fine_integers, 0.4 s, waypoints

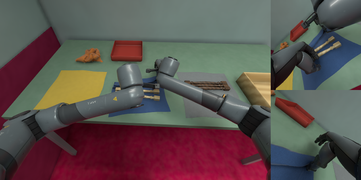R 712 -135 31, 23 -1 -97, 97 -5 23, 84, tips 17 -4 123, 28 96 125, 6 97 125, -17 97 121. L 502 -3 64, -11 0 -99, -99 4 11, 20, tips 17 -29 124, 25 -64 125, 6 -65 125, -14 -66 121. Base. Head 0 49. Camera 128 0 536, 66 0 -75, 0 -100 0
71186,-13469,3063,21447,20485,2447,8404,1685,-390,12334,2811,9634,12487,560,9693,12454,-1707,9692,12129,50182,-252,6405,21239,-22010,-1123,1963,1677,-2863,12374,2509,-6434,12461,560,-6517,12490,-1426,-6583,12136,0,0,0,18,8493

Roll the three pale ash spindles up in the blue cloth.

71204,-13486,3037,21447,20490,2450,8373,1698,-368,12339,2780,9655,12484,560,9678,12447,-1677,9645,12115,48410,-5117,3547,21219,-22015,-1117,2026,1662,-2709,12385,2546,-6537,12472,560,-6510,12495,-1380,-6581,12138,-2,0,10,29,8482
